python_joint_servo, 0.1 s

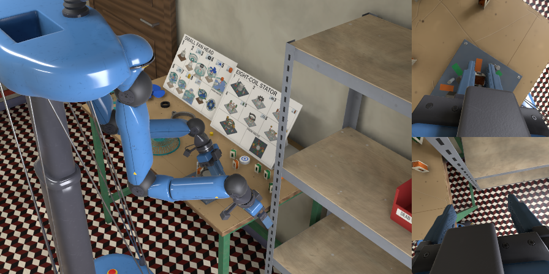R joints 52 -5 111 23 -87 -50, 387 -467 115, 50 0 -87, 0 -100 0, 94. L joints -40 13 81 14 -68 -30, 456 -170 67, 19 -45 -87, -93 -38 0, 21. Torso joints 758. Base. Camera -591 -1430 1403, 50 65 -57, 79 -61 0
right.servo_j([0.910, -0.093, 1.939, 0.408, -1.512, -0.864])
right.gripper.move(0.094)
left.servo_j([-0.705, 0.232, 1.405, 0.244, -1.185, -0.518])
left.gripper.move(0.021)
torso.move(0.758)
base.move(0.000, 0.000, 0.000)

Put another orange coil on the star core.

left.gripper.move(0.031)
